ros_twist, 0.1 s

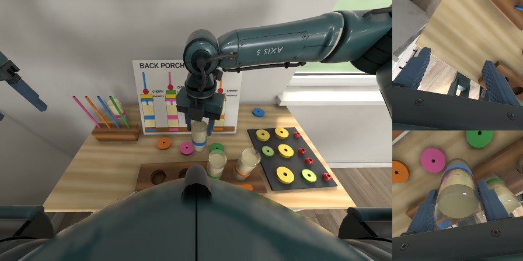R 366 -11 171, 0 -1 -100, -30 -95 1, 53. L 338 413 269, -1 0 -100, 42 -91 -1, 72. Base. Head 0 50. Camera 107 0 471, 64 0 -77, 0 -100 0

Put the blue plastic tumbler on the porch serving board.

right_twist: {linear: {x: -0.113, y: 0.205, z: -0.023}, angular: {x: -0.02, y: 0.00, z: 0.09}}
right_gripper: {position: 0.045}
left_twist: {linear: {x: 0.000, y: 0.000, z: 0.000}, angular: {x: 0.00, y: 0.00, z: 0.00}}
left_gripper: {position: 0.072}
cmd_vel: {linear: {x: 0.000, y: 0.000}, angular: {z: 0.00}}
head: {pan: 0.00, tilt: 0.00}
